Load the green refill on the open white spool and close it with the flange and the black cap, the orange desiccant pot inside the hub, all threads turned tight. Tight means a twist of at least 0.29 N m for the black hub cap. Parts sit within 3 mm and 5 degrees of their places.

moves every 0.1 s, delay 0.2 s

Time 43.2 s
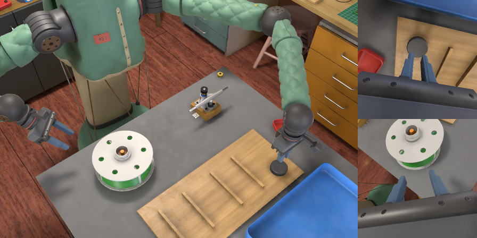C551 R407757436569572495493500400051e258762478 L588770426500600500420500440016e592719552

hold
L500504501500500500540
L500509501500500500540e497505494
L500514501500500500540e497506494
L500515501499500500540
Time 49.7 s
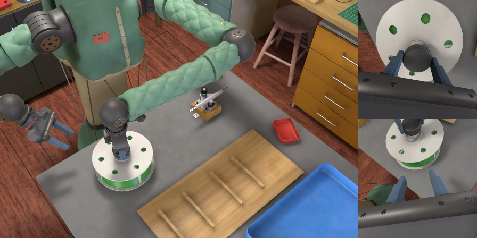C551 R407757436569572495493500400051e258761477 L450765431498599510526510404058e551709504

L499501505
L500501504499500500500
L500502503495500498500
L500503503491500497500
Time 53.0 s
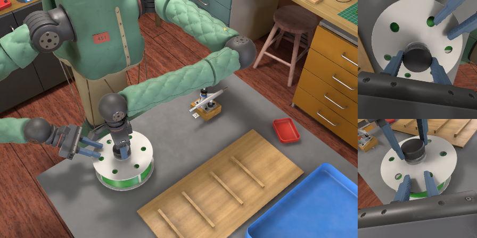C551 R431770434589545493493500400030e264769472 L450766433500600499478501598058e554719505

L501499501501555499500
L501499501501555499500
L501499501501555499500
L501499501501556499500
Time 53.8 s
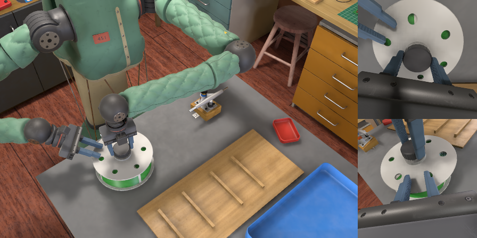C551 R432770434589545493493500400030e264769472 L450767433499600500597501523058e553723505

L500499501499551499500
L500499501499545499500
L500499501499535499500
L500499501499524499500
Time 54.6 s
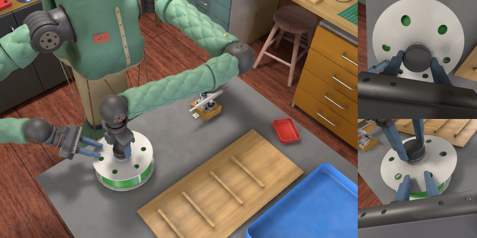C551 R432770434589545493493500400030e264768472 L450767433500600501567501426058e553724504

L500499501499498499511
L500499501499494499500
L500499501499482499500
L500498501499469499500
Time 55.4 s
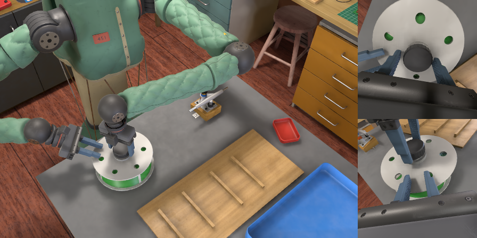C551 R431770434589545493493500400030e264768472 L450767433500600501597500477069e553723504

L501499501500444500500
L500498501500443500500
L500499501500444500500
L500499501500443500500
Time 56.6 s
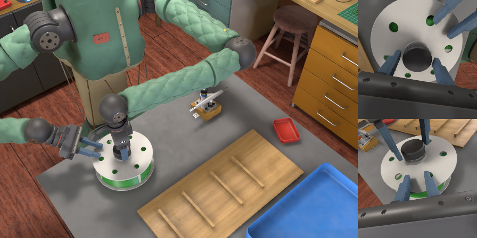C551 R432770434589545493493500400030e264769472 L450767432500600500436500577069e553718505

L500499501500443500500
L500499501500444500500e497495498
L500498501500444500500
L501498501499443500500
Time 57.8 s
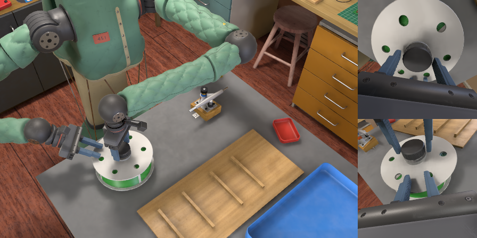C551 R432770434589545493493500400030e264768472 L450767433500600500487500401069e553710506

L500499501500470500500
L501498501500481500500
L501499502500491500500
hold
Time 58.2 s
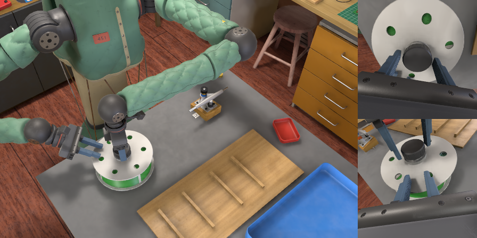C551 R432770434589545493493500400030e264768472 L450767432500600500531500405069e553708506

hold
L500498501
L500498501500500500485
L500499501500502500500
L500499501500506500500
L500499501500518500500
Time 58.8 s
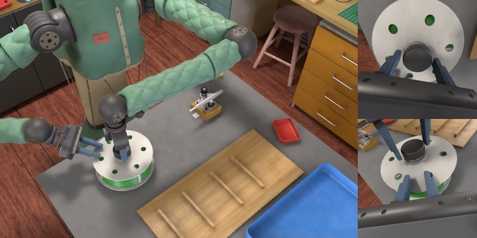C551 R431770434589545493493500400030e264768472 L450767433500600500533500405061e553708506

L500499501500531500500
L500499501500544500500
L500499501500552500500
L500499501500555500500
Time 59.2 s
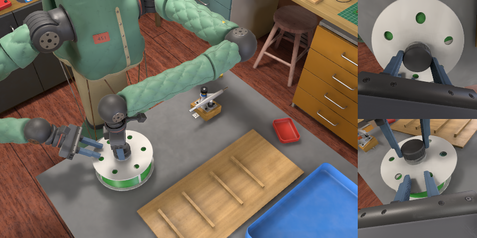C551 R432770434589545493493500400030e264768472 L450767432501600500484500401059e553710506

L500499501500557500500
L500499501500557500500
L500499501500557500500
L500499501500557500500
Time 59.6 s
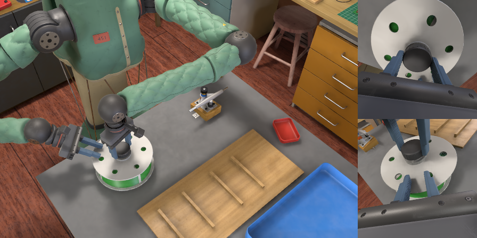C551 R432770434589545493493500400030e264768472 L450767432500600500419500442059e553713505

L500499501500558500500
L500499501500557500500
L500499501500557500500
L500499501500557500500
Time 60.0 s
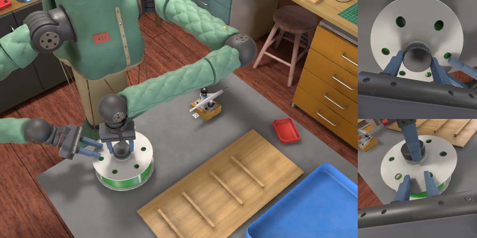C551 R432770434589545493493500400030e264768472 L450767432500600499400500509059e553716505

L500499501500556500500
L500499501500557500500
L500499501500557500500
L500499501500557500500
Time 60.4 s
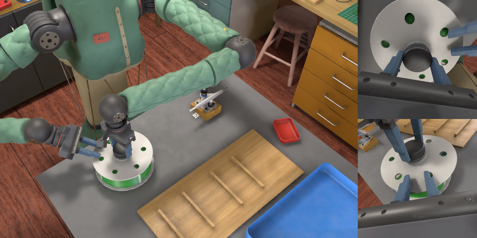C551 R432770434589545493493500400030e264768472 L450767432500600500437500577059e553719505

L500499501500558500500
L500499501500557500500
L500499501500557500500
L500499501500557500500
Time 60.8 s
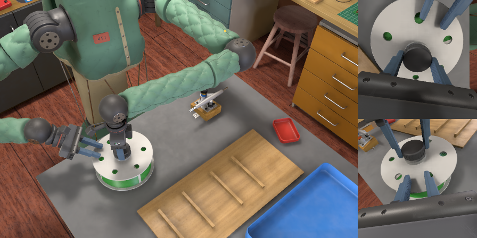C551 R432770434589545493493500400030e264768472 L450767432500600500512500599059e553721505

L500499501500557500500
L500499501500558500500
L500499501500556500500
L500499501500556500500
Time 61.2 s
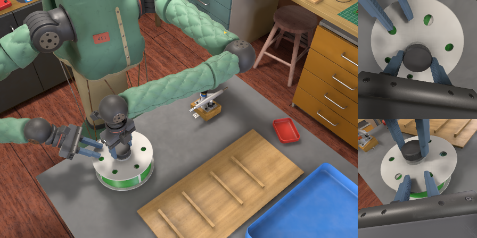C551 R432770434589545493493500400030e264768472 L450767433500600500580500560059e553722505

L500499501500557500500
L500499501500556500500
L500499501500555500500
L500499501500549500500
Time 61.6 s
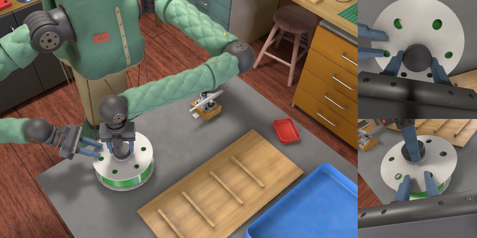C551 R432770434589545493493500400030e264768472 L450767433500600501599500484059e553724504

L500499501500541500500
L500499501500529500500
L500499501500520500500
L500499501500510500500
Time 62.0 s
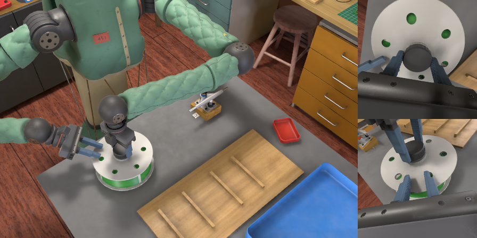C551 R432770434589545493493500400030e264768472 L450768433500600500573500432059e553724504

hold
hold
L500499501500498500511
L500499501500494500500
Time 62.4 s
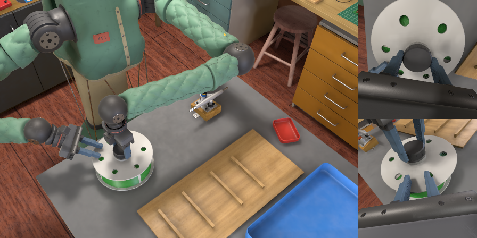C551 R432770434589545493493500400030e264768472 L450768433500600500567500426059e553724504

L500499501500482500500
L500498501500469500500
L501498501500456500500e497497498
L501498502500447500500
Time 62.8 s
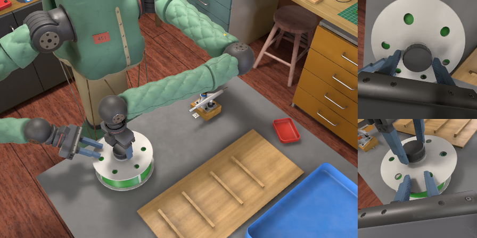C551 R431770434589545493493500400030e264768472 L450768432500600501582500443070e553724504

L501499502500443500500
L500499501500444500500
L500499501500444500500
L500499501500443500500
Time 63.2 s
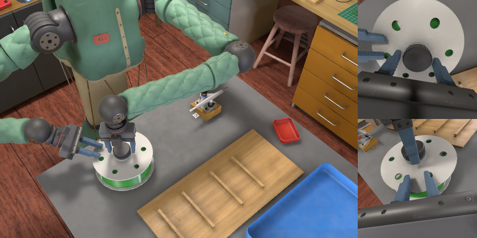C551 R432770434589545493493500400030e264769472 L450768433500600501597500526070e553722504

L500499501499443500500
L500499501499444500500
L500498501500444500500
L501498501500443500500
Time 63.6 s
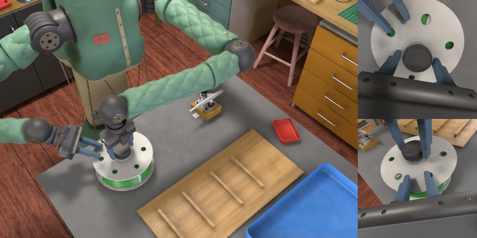C551 R432770434589545493493500400030e264769472 L450768432500600500557500582070e553721505

L501499501500443500500
L501499502500443500500
L500499502500443500500
L500498501500443500500
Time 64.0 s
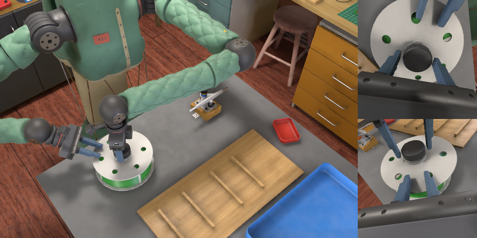C551 R432770434589545493493500400030e264769472 L450768433500600500471500596070e553720505

L500498501500443500500
L500499501500444500500
L500499501499444500500
L500499501499443500500
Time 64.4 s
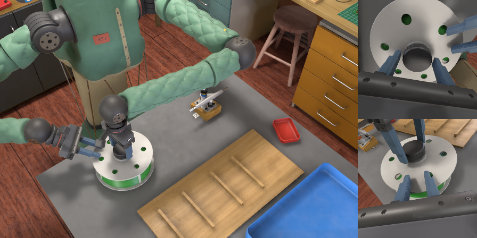C551 R432770434589545493493500400030e264769472 L450768432500600500411500546070e553718505

L501498501500443500500e497493498
L501499501500444500500
L501498501500443500500
L500500502500443500500
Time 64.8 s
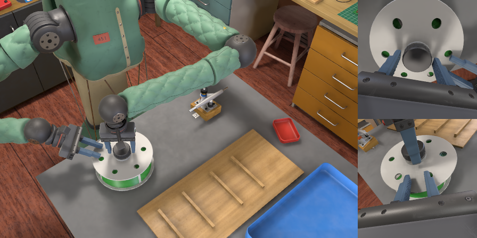C551 R432770434589545493493500400030e264768472 L450767432500600500403500477070e553715505

L500498501500443500500
L500499501500443500500
L500499501500442500500
L500499502500445500500
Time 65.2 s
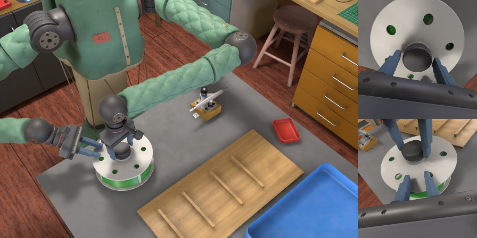C551 R432770434589545493493500400030e264768472 L450767432500600500449500414070e553713505

L500498502500451500500
L501498501500460500500
L501498501500471500500
L500499501500482500500
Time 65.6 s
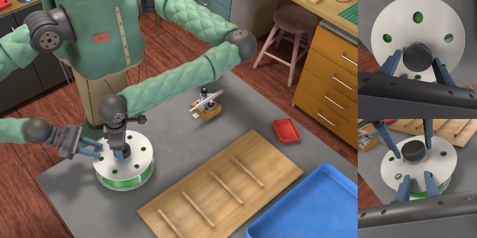C551 R431770434589545493493500400030e264768472 L450767433500600500522500402070e553710505

L500499501500491500500
L500499501500496500500
hold
hold
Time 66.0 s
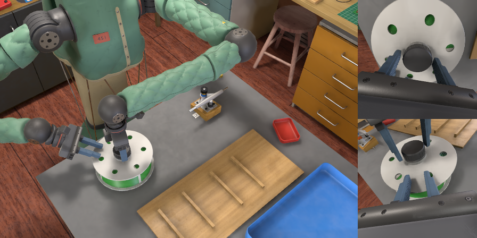C551 R432770434589545493493500400030e264768472 L450767433501600500534500406070e553710505

L500499501500503500485
L500499501500506500500
L500499501500516500500
L500499501500529500500
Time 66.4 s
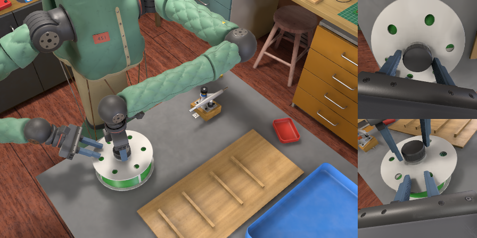C551 R432770434589545493493500400030e264768472 L450768432501600500528500404058e553710505

L500499501500543500500
L500499501500553500500
L500499501500558501500
L500499501500560501500
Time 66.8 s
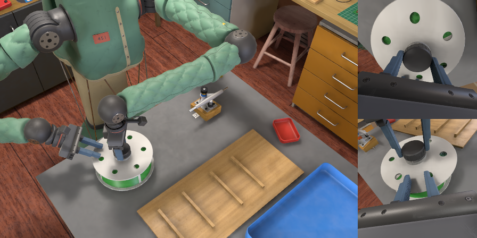C551 R432770434589545493493500400030e264768472 L450768432501600500466500406058e553712505

L500499501500560500500
L500499501500558500500
L500499501500559500500
L500499501500560500500
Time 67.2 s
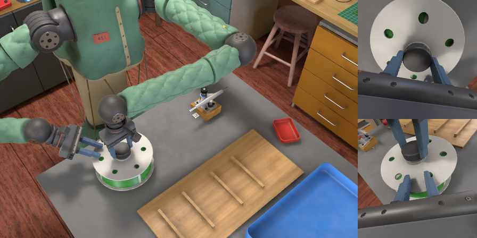C551 R432770434589545493493500400030e264768472 L450768433501600500412500452058e553715505

L500499501500560500500
L500499501500559500500
L500499501500558500500
L500499501500559500500
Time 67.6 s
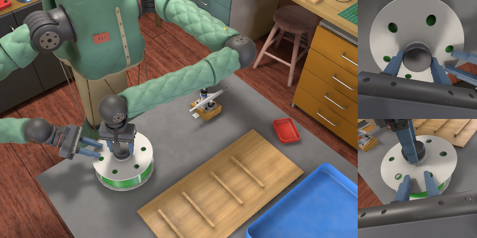C551 R432770434589545493493500400030e264768472 L450768433500600499406500534058e553718505

L500499501500559500500
L500499501500560500500
L500499501500560500500
L500499501500559500500
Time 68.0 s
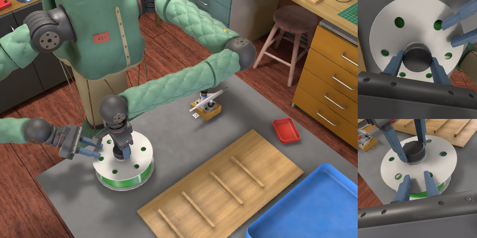C551 R432770434589545493493500400030e264768472 L450768432500600500471500596058e553720505

L500499501500560500500
L500499501500559500500
L500499501500558500500
L500498501500557500500
